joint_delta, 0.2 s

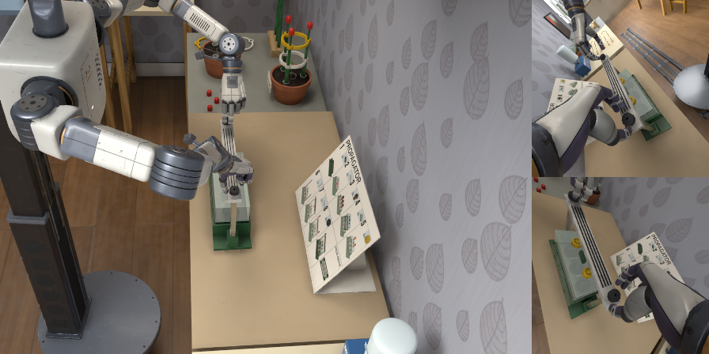R joints 93 26 -127 109 37 -32 70, 485 -18 1055, 0 -1 -100, 68 74 -1, 39, tips 15 20 125, 24 74 126, 7 74 126, -10 41 65, -21 39 59. L joints 53 70 -75 100 110 -55 -69, 447 295 1057, -1 1 -100, -12 99 1, 39, tips 15 -20 124, 24 -74 125, 6 -74 125, -10 -40 66, -21 -39 59. Torso joints 930. Camera 522 -1214 2295, 3 71 -71, 100 2 7

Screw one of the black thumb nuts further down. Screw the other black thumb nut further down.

R598420354438590757348501t500500500i500500500m500500500r500499501l500500501 L480553482579389654758501t500501500i500500500m500500500r500500500l500500500
